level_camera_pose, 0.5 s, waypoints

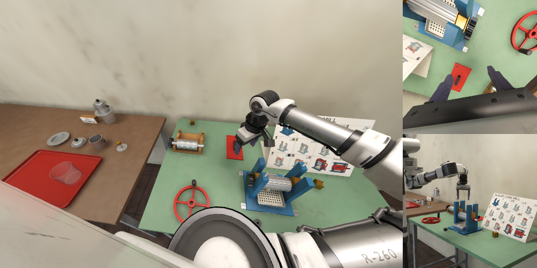R 184 455 344, -1 100 2, -86 0 -51, 79. Base. Camera 670, 0 73 68, 100 0 0
R546614336499600502414500449079 B500500500

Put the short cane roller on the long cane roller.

R503630360496600502456500410079
